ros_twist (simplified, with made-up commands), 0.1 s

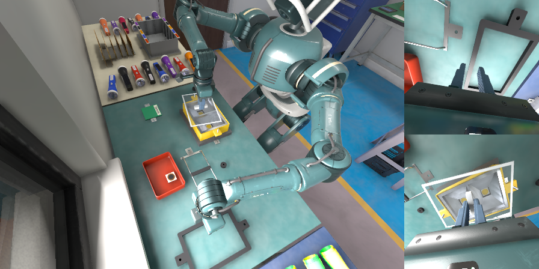R 401 4 126, 0 -1 -100, -21 -98 1, 12. L 571 392 47, 0 1 -100, 1 100 1, 29. Base. Camera 677 506 690, -30 -52 -80, -90 44 5

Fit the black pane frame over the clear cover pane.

right_twist: {linear: {x: -0.075, y: -0.001, z: -0.060}, angular: {x: -0.01, y: 0.02, z: 0.58}}
right_gripper: {position: 0.008}
left_twist: {linear: {x: 0.000, y: 0.000, z: 0.000}, angular: {x: 0.00, y: 0.00, z: 0.00}}
left_gripper: {position: 0.029}
cmd_vel: {linear: {x: 0.000, y: 0.000}, angular: {z: 0.00}}
